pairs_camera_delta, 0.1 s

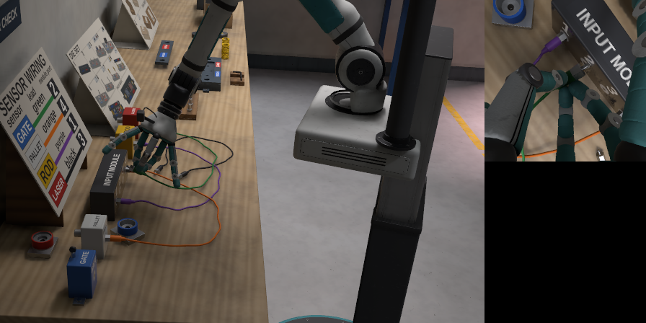R -262 14 1665, -46 89 -1, -14 -5 99, 7, tips 0 -9 144, 94 -30 143, 6 11 146, -7 11 146, -102 -33 139. Base. Camera 902, 7 -89 -46

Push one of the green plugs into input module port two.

position x=-9 y=+36 z=+17 rotation rx=-0.5 ry=-1.3 rz=+0.2 grip=-1 thumb thumb_x=+0 thumb_y=+18 thumb_z=-12 index index_x=-2 index_y=+1 index_z=+2 middle middle_x=-12 middle_y=-21 middle_z=-17 ring ring_x=+13 ring_y=-22 ring_z=-18 little little_x=+1 little_y=+1 little_z=+1 | base forward=+0 left=+0 turn_left=+0.0
